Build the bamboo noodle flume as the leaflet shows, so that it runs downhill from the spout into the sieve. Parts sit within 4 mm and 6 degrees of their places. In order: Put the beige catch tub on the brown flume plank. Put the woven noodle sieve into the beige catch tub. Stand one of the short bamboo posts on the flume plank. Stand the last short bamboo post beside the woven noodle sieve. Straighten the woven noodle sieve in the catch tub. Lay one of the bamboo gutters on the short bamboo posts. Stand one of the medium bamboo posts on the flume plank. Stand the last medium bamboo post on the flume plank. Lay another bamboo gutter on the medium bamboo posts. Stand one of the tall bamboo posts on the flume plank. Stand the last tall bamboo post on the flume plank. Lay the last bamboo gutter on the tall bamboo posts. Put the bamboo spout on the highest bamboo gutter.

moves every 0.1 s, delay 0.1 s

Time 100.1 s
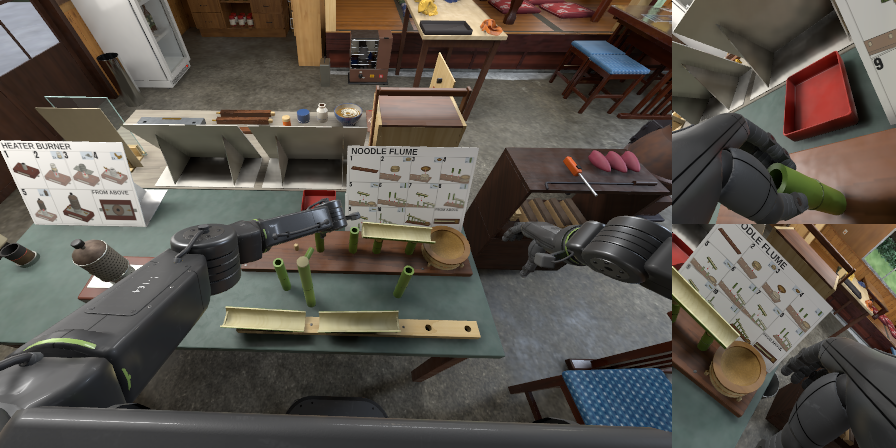C553 R595620320500600500502500600072t513497605i518581606m503582606r489582602l477582589e629554233 L487668368498600496548497412019t513479605i517447605m503446605r489453602l477451591e449592301

hold
Lt501488497i500506499m500506498
L499500499t500496499i500502499m500502499
L499499499t500501500i500499500m500499500r500499500
L499497499t500501500m500498500r500498500l500498500
L499489499t500501500i500498500m500498500r500497500l500497500
L498478498t500502500i500497500m500498500r500497500l500496500
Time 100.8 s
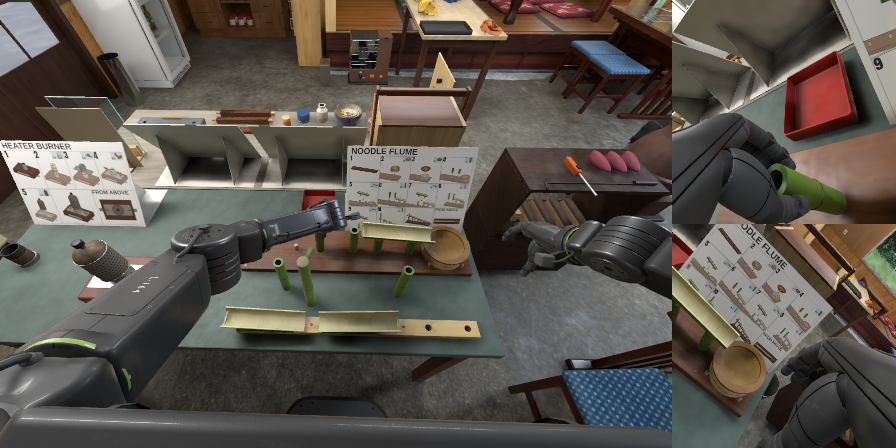C553 R595620320500600500502500600072t513497605i518581606m503582606r489582602l477582589e629554233 L487667368498600496548497412023t513481605i517445605m503444605r489451602l477450591e448592301

L492467497500501500500t500505500i500494500m500494500r500493500l500493500e475484508
L482461495500503500500t500509500i500489500m500489500r500483500l499486501
L465468491501505500500t500513500i500485500m500485500r500479500l500479500
L449480486500507500500t500516500i500482500m501483500r501482500l499481499
L438492483500509499500t500517500i500482500m501482500r500481499l501482495
